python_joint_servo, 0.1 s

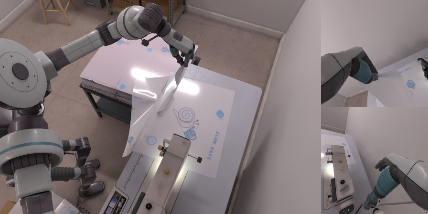R joints 15 77 70 112 89 -108 10, 442 -626 497, 0 0 -100, 100 0 0, 119, tips 21 -14 152, 30 130 154, 6 130 155. L joints 113 24 -47 96 64 -87 22, 800 -25 486, 16 -12 -98, -77 60 -20, 0, tips 20 -47 154, 26 -62 154, 9 -55 79. Torso joints 387. Camera 486 -628 1303, 15 46 -88, 94 -34 -2
right.servo_j([0.262, 1.351, 1.225, 1.946, 1.552, -1.886, 0.177])
right.gripper.move(0.119)
right.move_thumb(0.021, -0.014, 0.152)
right.move_index(0.030, 0.130, 0.154)
right.move_middle(0.006, 0.130, 0.155)
left.servo_j([1.978, 0.426, -0.813, 1.678, 1.123, -1.511, 0.381])
left.gripper.move(0.000)
left.move_thumb(0.020, -0.047, 0.154)
left.move_index(0.026, -0.062, 0.154)
left.move_middle(0.009, -0.055, 0.079)
torso.move(0.387)

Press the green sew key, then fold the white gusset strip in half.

right.servo_j([0.263, 1.351, 1.226, 1.945, 1.552, -1.886, 0.177])
left.servo_j([1.979, 0.383, -0.847, 1.599, 1.095, -1.474, 0.350])
left.move_thumb(0.023, -0.065, 0.148)
left.move_index(0.028, -0.047, 0.148)
